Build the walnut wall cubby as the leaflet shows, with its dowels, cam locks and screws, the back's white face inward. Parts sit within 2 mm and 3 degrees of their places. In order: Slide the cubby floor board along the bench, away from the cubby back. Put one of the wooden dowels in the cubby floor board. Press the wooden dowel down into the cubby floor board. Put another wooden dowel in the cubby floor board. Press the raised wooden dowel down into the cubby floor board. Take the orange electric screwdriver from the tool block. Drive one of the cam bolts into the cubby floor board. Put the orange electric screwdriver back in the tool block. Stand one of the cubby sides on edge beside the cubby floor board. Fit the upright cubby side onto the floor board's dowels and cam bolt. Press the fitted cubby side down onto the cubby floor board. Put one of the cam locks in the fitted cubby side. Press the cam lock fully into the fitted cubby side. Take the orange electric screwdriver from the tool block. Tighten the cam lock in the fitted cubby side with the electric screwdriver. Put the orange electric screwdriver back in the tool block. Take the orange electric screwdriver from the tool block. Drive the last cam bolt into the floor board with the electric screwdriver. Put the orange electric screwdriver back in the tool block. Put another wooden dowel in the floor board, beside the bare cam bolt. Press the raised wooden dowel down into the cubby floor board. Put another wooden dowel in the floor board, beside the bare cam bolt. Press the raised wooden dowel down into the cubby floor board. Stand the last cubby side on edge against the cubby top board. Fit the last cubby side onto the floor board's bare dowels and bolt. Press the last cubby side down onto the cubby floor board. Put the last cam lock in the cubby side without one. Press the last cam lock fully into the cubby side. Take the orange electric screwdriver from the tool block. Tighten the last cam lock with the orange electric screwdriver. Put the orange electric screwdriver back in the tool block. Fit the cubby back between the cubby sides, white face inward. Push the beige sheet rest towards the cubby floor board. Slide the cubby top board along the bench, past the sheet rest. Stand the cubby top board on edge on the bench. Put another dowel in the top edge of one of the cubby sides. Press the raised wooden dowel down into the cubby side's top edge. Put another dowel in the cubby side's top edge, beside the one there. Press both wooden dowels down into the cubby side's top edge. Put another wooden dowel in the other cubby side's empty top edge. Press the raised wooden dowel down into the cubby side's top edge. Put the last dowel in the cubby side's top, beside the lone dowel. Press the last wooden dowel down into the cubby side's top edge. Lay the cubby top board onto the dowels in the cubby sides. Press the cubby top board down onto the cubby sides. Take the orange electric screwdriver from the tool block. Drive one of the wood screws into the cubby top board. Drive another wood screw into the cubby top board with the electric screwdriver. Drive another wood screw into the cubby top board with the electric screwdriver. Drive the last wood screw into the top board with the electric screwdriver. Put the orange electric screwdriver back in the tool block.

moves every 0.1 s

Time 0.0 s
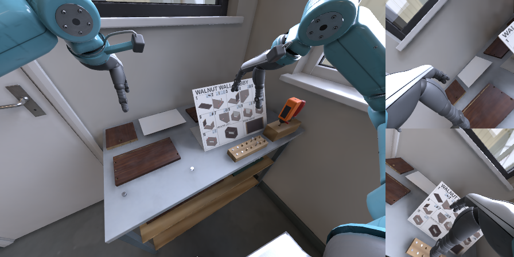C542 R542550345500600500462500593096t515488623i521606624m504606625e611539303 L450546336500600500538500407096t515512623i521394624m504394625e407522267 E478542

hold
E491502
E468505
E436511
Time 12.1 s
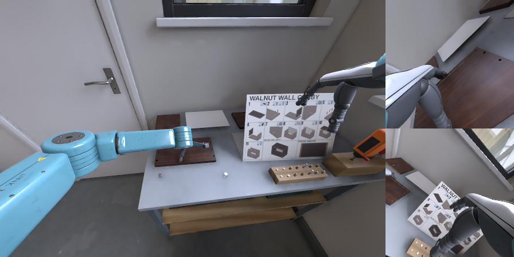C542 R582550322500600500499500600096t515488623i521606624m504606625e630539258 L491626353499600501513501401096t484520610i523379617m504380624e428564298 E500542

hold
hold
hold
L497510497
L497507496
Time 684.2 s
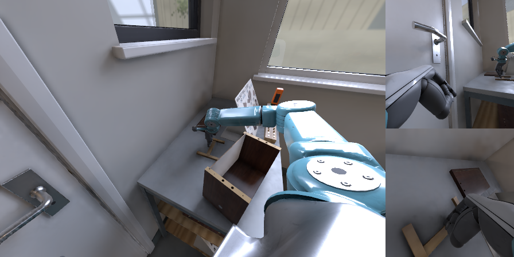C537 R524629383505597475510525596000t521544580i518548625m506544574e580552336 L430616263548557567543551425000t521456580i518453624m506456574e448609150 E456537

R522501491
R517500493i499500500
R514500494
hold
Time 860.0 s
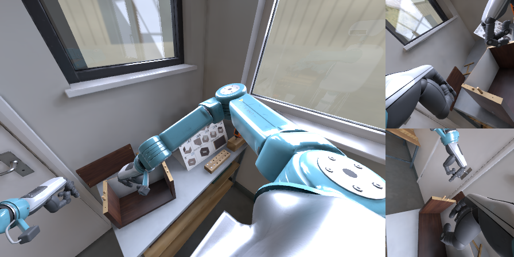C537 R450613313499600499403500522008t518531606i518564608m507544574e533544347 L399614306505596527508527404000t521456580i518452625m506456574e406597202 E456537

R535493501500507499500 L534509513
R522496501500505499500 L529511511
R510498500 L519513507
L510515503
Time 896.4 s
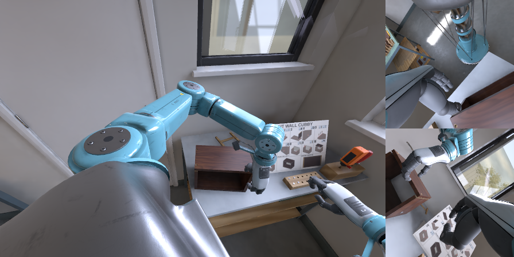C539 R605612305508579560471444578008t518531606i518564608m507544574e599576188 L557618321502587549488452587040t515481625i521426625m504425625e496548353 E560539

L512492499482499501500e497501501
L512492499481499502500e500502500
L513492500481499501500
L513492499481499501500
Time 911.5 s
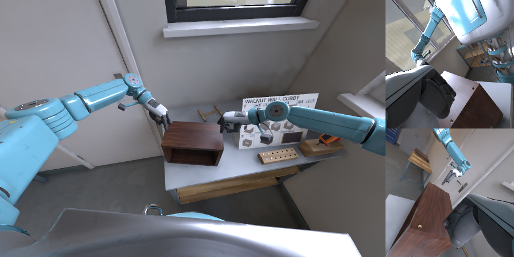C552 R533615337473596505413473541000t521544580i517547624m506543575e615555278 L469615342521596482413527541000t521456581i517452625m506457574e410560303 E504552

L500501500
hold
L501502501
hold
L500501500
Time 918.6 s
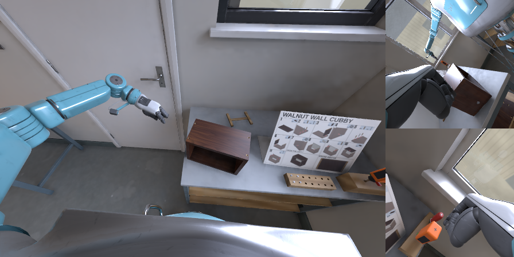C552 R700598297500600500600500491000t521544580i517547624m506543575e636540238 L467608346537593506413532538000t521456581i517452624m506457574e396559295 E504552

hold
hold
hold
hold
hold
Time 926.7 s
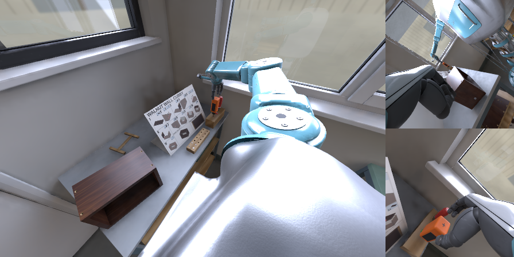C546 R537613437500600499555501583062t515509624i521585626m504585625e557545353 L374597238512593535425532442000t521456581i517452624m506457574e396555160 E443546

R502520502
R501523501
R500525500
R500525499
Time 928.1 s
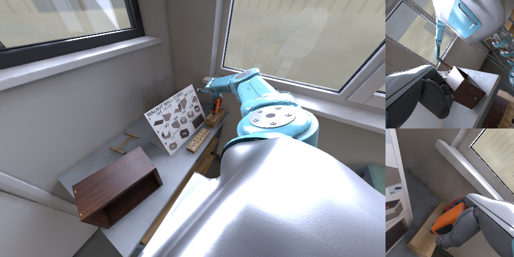C546 R537634437499600498555502583059t515510624i521584626m504584625e547554355 L374597238512593535425532441000t521456581i517452624m506457574e396555160 E443546

Ri500496500m500495500
Rt500505500i500495500m500495500
Rt500504500i500495500m500495500
Rt500504500i500495500m500495500
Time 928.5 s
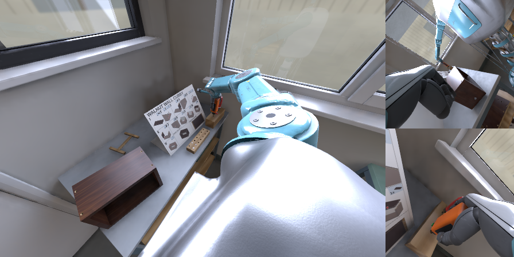C546 R537634437499600498555502583047t515516624i521578626m504577625e547554355 L374597238512593535425532441000t521456581i517452624m506457574e396555160 E443546

Rt500504500i500495500m500495500
Rt500504500i500495500m500495500
Rt500504500i500494500m500495500
Rt500499500i500494500m499500500
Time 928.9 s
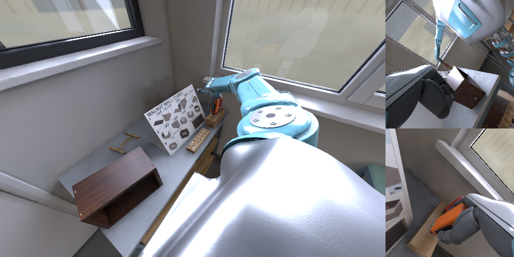C546 R537634437499600498555502583040t515518625i521572626m504573625e547554355 L374597238512593535425532442000t521456581i517452624m506457574e396555160 E443546

Rt500508499i500494499m500497499
Rt502529492i500483495m500491497
Rt505546482i499472490m501485495
Rt506549478i499468487m500483494
Rt506549477i499466486m500481493
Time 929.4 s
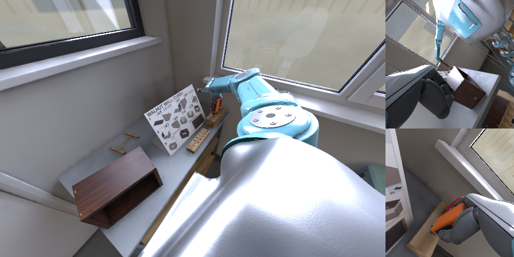C546 R537634437499600498555502583036t515521624i520571625m504572625e547554355 L374597238512593535425532442000t521456581i517452624m506457574e396555160 E443546

hold
Rm501481493
Rt506549476
hold
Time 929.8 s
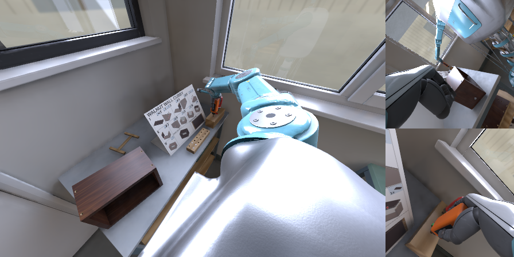C546 R537634437499600498555502583035t516521624i521571625m504572625e547554355 L374597238512593535425532442000t521456581i517452624m506457574e396555160 E443546

Rt500527493i499488498m500493500
Rt497516500i500488501m500486502
Rt498515500m500485501
hold
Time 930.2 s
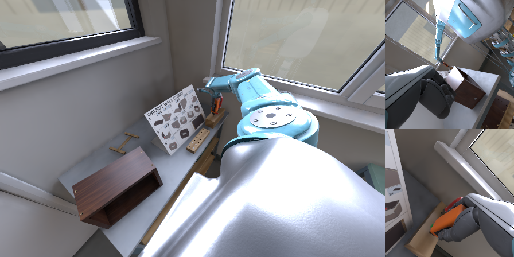C546 R538633438499600499555501583037t514519627i522570628m504571629e547554355 L374597238512593535425532442000t521456581i517452624m506457574e396555160 E443546

Rt500518498m500487498
Rt500518498m500487498
Rt500518499i500489499
hold
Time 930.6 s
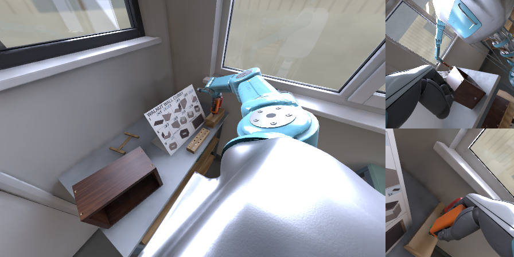C546 R538633438500600499555501583037t514519627i522570629m504571631e547554355 L374597238512593535425532442000t521456581i517452624m506457574e396555160 E443546

hold
hold
R499497498
R499488498
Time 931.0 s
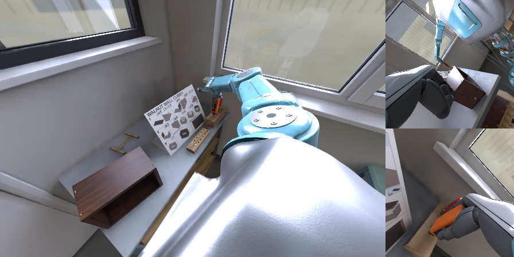C546 R538632437500600499555501583037t514519628i522571629m504571631e548553354 L374597238512593535425532441000t521456581i517452624m506457574e396555160 E443546

R499477500
R499470500
R500468499
R500470499
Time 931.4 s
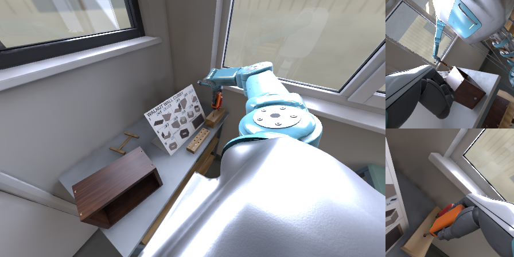C546 R538620437500600499555501583037t514519628i522571629m504571631e553548354 L374597238512593535425532442000t521456581i517452624m506457574e396555160 E443546

R499475498
R498481498
R499489498
hold
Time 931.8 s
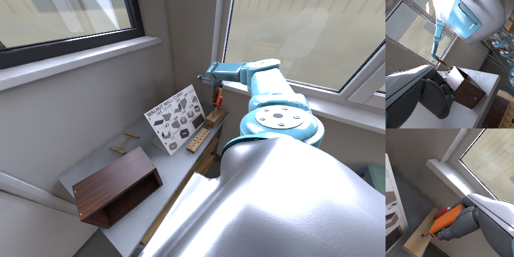C546 R537614437499600499555502583037t514518628i522570629m504570631e556546353 L374597238512593535425532441000t521456581i517452624m506457574e396555160 E443546

R500498500
hold
hold
hold
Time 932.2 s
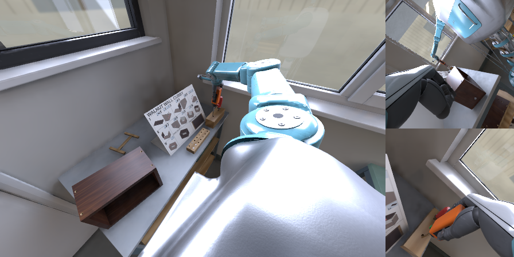C546 R537614437499600498555502583037t514518628i522570629m504570631e556546353 L374597238512593535425532441000t521456581i517452624m506457574e396555160 E443546

R500489499
R498481497500498500500
R494483492501492500500
R490492485501485499500
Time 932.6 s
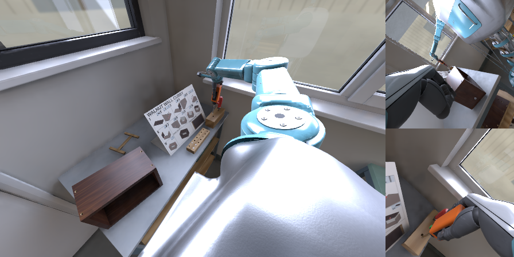C546 R536609435499600499551501586037t514518628i522570629m504570631e560544352 L374597238512593535425532442000t521456581i517452624m506457574e396555160 E443546

R488497481501482500500
R487498480500481500500
R486499480500481500500
R485499480501480500500
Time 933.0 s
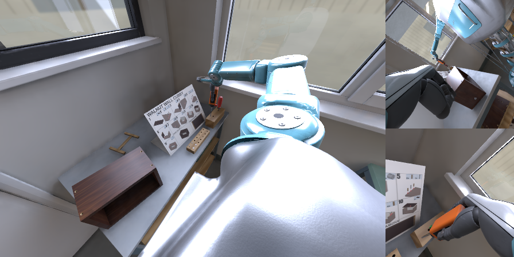C546 R530608426500600500523500597037t514518628i522570629m504570631e569541348 L374597238512593535425532442000t521456581i517452624m506457574e396555160 E443546

R486499480501480500500
R486499480501481500500e516498491
R486499480500481500500e514500491 Le499496500
R486498480500481500500
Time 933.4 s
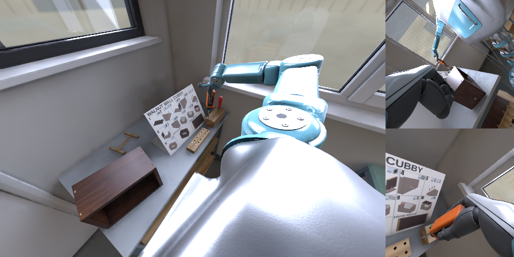C546 R524608418500600502494498600037t514518628i522570629m504570631e575540344 L374597238512593535425532442000t521456581i517452624m506457574e396555160 E443546

R486498481501481500500
R486500480501480500500 L500501499
R486499480501480500500
R486499480500481500500
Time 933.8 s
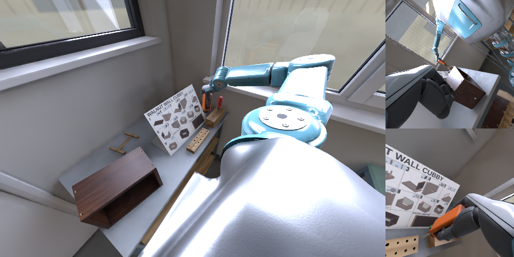C546 R518608410500600504466496594037t514518628i522570629m504570631e580539340 L374597238512593535425532441000t521456581i517452624m506457574e396554160 E443546

R487499480500481500500
R487500481500481500500
R487502481500481500500
R487503481500480500500
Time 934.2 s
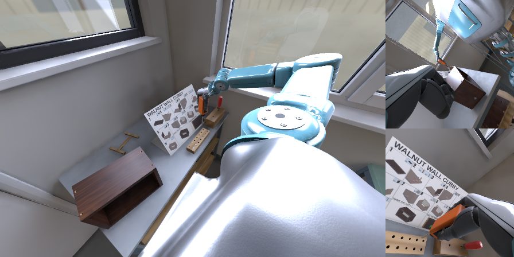C546 R513609402499600504441496581037t514518628i522570629m504570631e582537339 L374597238512593535425532442000t521456581i517452624m506457574e396554160 E443546

R487503481500480501500
R488504481500481501500
R488504481500481500500
R488504481500480500500
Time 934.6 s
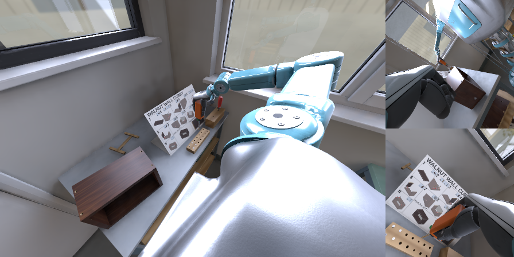C546 R507611394498600504421496561037t514518628i522570629m504570631e582537338 L374597238512593535425532442000t521456581i517452624m506457574e396554160 E443546

R487504481500480500500
R488505481500481500500e497506503
R488505481500481500500
R488504481500480500500
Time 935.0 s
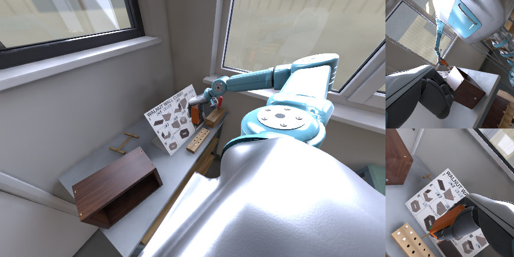C546 R502613386496600503407496536037t514518628i522570629m504570631e581538339 L374597238512593535425532442000t521456581i517452624m506457574e396554160 E443546

R488504481499480500500
R488505483500482500500
R492512487500487500500
R495517492500492500500
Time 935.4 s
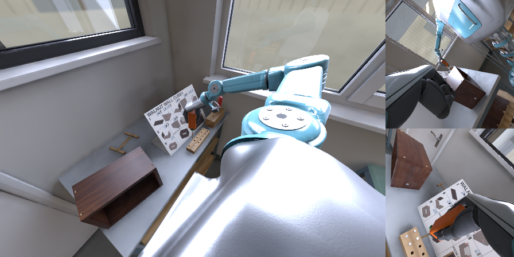C546 R498618379496600502401496514037t514518628i522570629m504570631e579540341 L374597238512593535425532442000t521456581i517452624m506457574e396554160 E443546

R498516497500496500500
R499510499
hold
hold
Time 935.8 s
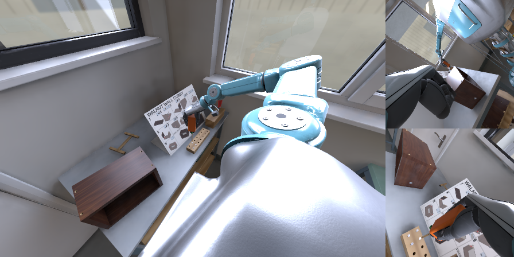C546 R498621379496600502401496512037t514518628i522570629m504570631e577541343 L374597238512593535425532441000t521456581i517452624m506457574e396554160 E443546

R500499500
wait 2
R500503500500500499500
R500507499
R500508499
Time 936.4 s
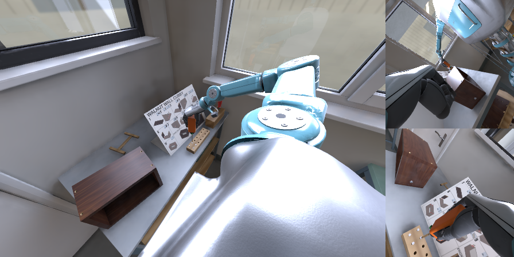C546 R498624379497600502401496512037t514518628i522570629m504570631e576541343 L374597238512593535425532441000t521456581i517452624m506457574e396554160 E443546

R500506500
R500505500
R500507500
hold
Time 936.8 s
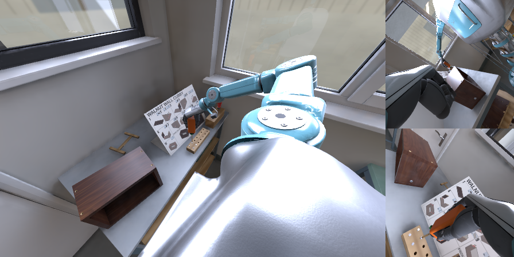C546 R497625379496600502401496512037t514518628i522570629m504570631e575541344 L374597238512593535425532442000t521456581i517452624m506457574e396554160 E443546

hold
hold
hold
R501502499
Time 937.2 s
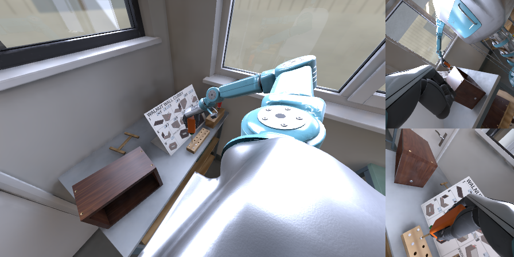C546 R497625379496600502401496512037t514518628i522570629m504570631e575541344 L374597238512593535425532442000t521456581i517452624m506457574e396554160 E443546

R501498499
R501497500
R500495500
R500491500
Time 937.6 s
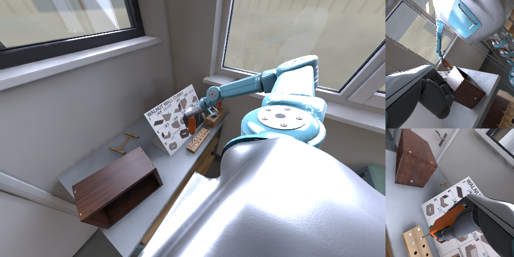C546 R498624379497600502401496512037t514518628i522570629m504570631e575541344 L374597238512593535425532442000t521456581i517452624m506457574e396554160 E443546

R500488500
R500486500
R500486500
R500485500
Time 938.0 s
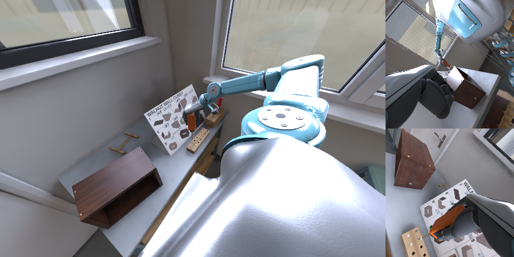C546 R498618379497600502401496512037t514518628i522570629m504570631e577540342 L374597238512593535425532442000t521456581i517452624m506457574e396554160 E443546

R500484500
R500483500
R500485500
R500491499
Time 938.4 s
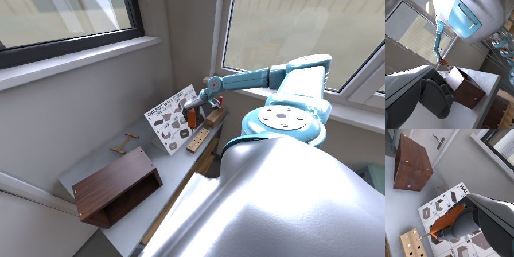C546 R498612379497600502401496512037t514518628i522570629m504570631e579539341 L374597238512593535425532441000t521456581i517452624m506457574e396554160 E443546

hold
R500499500
hold
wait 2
R495493493500497500500
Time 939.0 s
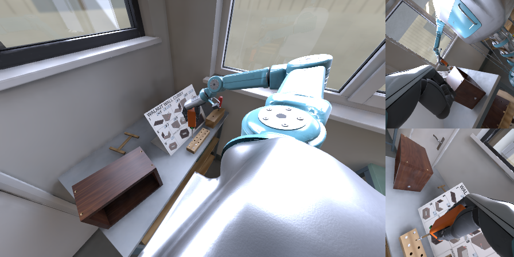C546 R498612379497600502401496512037t514518628i522570629m504570631e579539341 L374597238512593535425532442000t521456581i517452624m506457574e396554160 E443546

R490486485500493500500
R483477476500489500500
R478471469500487500500
R476468465500485500500
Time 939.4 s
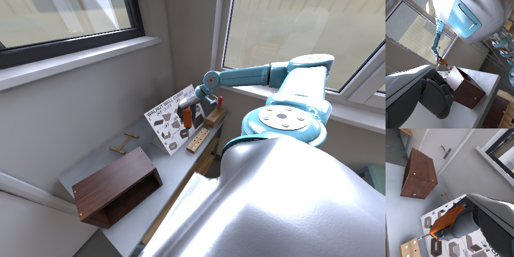C546 R493605371496600502400496501037t514518628i522570629m504570631e579538341 L374597238512593535425532442000t521456581i517452624m506457574e396554160 E443546

R475467464499484500500
R475467463499484500500
R474467463499484501500
R474467463500484501500
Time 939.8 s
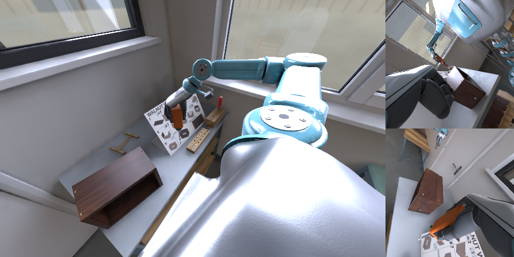C546 R481590354496600500403496475037t514518628i522570629m504570631e574539344 L374597238512593535425532442000t521456581i517452624m506457574e396554160 E443546

R474467463500483500500
R475467463499483500500
R474467463499484500500
R473471462500484500500e463496516 Le500500500
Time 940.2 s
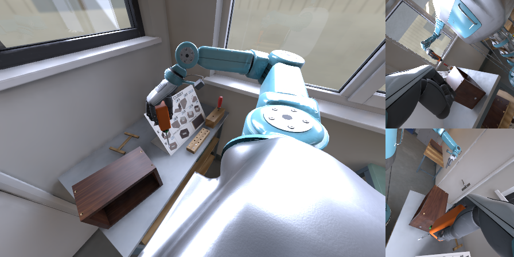C546 R470577338496600499412496453037t514518628i522570629m504570631e563539351 L374597238512593535425532441000t521456581i517452624m506457574e396554160 E443546

R472477460500482501500e459492516
R472486461500482501500e459493513
R475496464499484500500e458498509
R482507474499489500500
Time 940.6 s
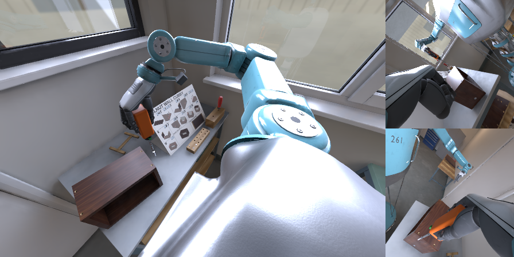C546 R459571322496600498427496432037t514518628i522570629m504570631e545537356 L374597238512593535425532441000t521456581i517452624m506457574e396554160 E443546

R490514485499494500500
R496515494500497500500
R499510498
hold
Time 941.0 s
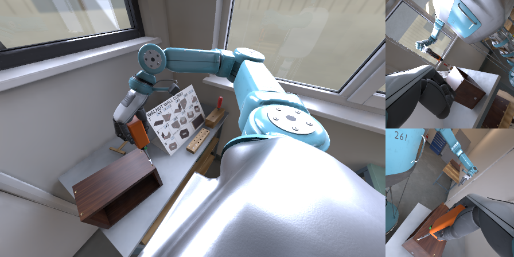C546 R456577318497600497431496428037t514518628i522570629m504570631e540539357 L373598238512593535425532442000t521456581i517452624m506457574e396554160 E443546

hold
hold
hold
hold
R500502500500500501500
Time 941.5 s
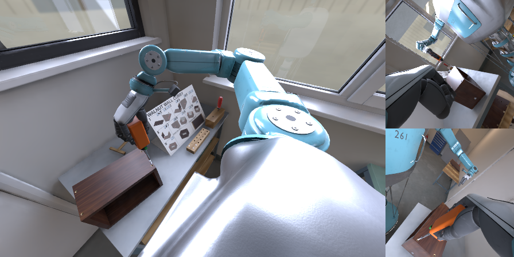C546 R456577318496600497431496428037t514518628i522570629m504570631e541539357 L373598238512593535425532442000t521456581i517452624m506457574e396554160 E443546

R499505500
R499506500500500501500
R499504500
R500504500
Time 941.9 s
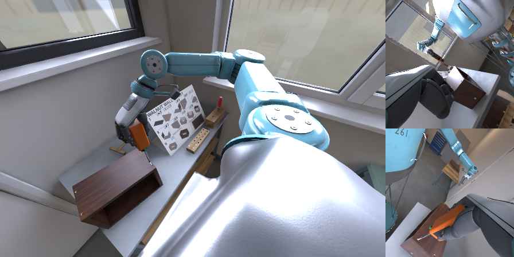C546 R456579318495600497431495428037t514518628i522570629m504570631e541540357 L373598238512593535425532441000t521456581i517452624m506457574e396554160 E443546

R501504500
R501507500
R501511500
R501513500
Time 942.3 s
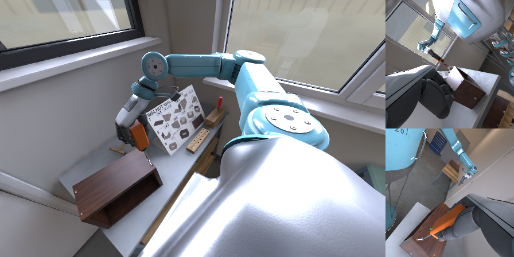C546 R455580318494600498431494428037t512518628i522569629m504570631e541541357 L373598238512593535425532442000t521456581i517452624m506457574e396554160 E443546

R501515500
hold
Rt501519499i499490499m500488498
R501515502t501518499i499489498m500487498
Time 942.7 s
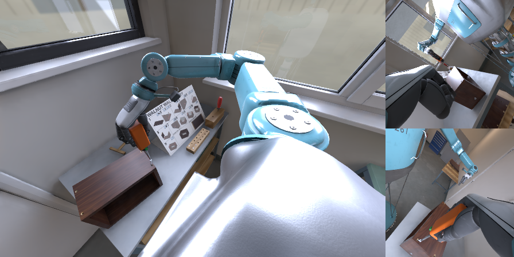C546 R455580318494600498431494428037t512516628i522568629m504568631e541541358 L373598238512593535425532442000t521456581i517452624m506457574e396555161 E443546

R501515502t500517499m500487498
Rt500517499m501487498
Rm501487498
Rt500517500i500489499
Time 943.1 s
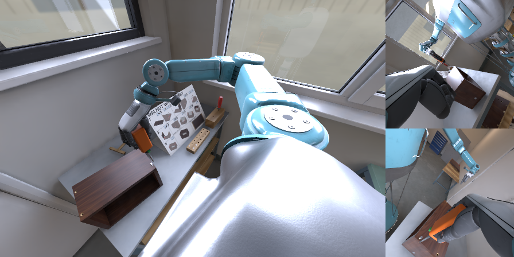C546 R456584318495600497431495428037t512514628i522567629m504567633e542542357 L374598238512593535425532442000t521456581i517452624m506457574e396554160 E443546

hold
R500498501
R501492503499500501500t500518500
R502486504497500502500t500517500m500487497
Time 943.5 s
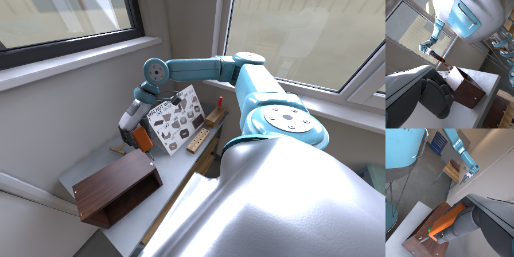C546 R456583318495600497431494428038t512513628i523567629m504566633e542542357 L373598238512593535425532441000t521456581i517452624m506457574e396554160 E443546

R502484503497500502500t500516500m500486498
R500485501497500501500
R498490497t500517500
R496496493499500500500t500516500m501486497
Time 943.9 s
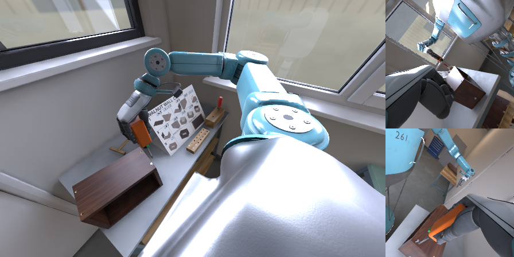C546 R456578319493599493431490428039t512512628i523566629m503565634e543541357 L373598238512593535425532441000t521456581i517452624m506457574e396554160 E443546

hold
R499499497
hold
hold
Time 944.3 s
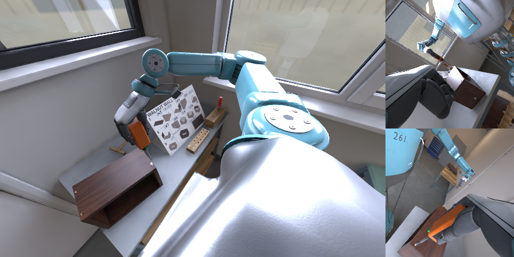C546 R455578317493599492431489428038t512512628i523566629m503564635e542541357 L373598238512593535425532442000t521456581i517452624m506457574e396554160 E443546

hold
R500502500500500502500
R500505500499500503500
R501507501499500503500
R501507500499500502500
